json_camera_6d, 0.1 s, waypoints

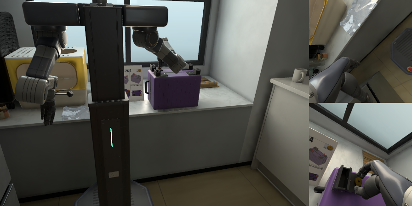R 41 -285 1676, -5 91 42, 8 -41 91, 29, tips 15 25 124, 24 69 125, 7 69 125, -10 40 64, -22 40 59. L -565 108 1128, -15 98 -10, 30 -5 -95, 96, tips 15 12 123, 21 -106 124, 4 -106 125, -13 -107 122, -28 -104 102. Base. Camera 1392, 3 -91 -41
{"right": {"position": [0.041, -0.285, 1.676], "rotation": [-0.996, -0.079, 0.051, 0.079, -0.413, 0.907], "gripper": 0.029, "thumb": [0.015, 0.025, 0.124], "index": [0.024, 0.069, 0.125], "middle": [0.007, 0.069, 0.125], "ring": [-0.010, 0.040, 0.064], "little": [-0.022, 0.040, 0.059]}, "left": {"position": [-0.565, 0.108, 1.128], "rotation": [0.942, 0.176, 0.285, 0.297, -0.047, -0.954], "gripper": 0.096, "thumb": [0.015, 0.012, 0.123], "index": [0.021, -0.106, 0.124], "middle": [0.004, -0.106, 0.125], "ring": [-0.013, -0.107, 0.122], "little": [-0.028, -0.104, 0.102]}, "base": [0.000, 0.000, 0.000]}

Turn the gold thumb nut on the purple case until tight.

{"right": {"position": [0.042, -0.285, 1.676], "rotation": [-0.995, -0.083, 0.052, 0.082, -0.413, 0.907], "gripper": 0.028, "thumb": [0.014, 0.025, 0.124], "index": [0.023, 0.068, 0.125], "middle": [0.007, 0.067, 0.125], "ring": [-0.010, 0.040, 0.066], "little": [-0.022, 0.039, 0.060]}, "left": {"position": [-0.565, 0.108, 1.127], "rotation": [0.943, 0.175, 0.284, 0.296, -0.046, -0.954], "gripper": 0.096, "thumb": [0.015, 0.012, 0.123], "index": [0.021, -0.106, 0.124], "middle": [0.004, -0.106, 0.125], "ring": [-0.013, -0.107, 0.122], "little": [-0.028, -0.104, 0.102]}, "base": [0.000, 0.001, -0.001]}
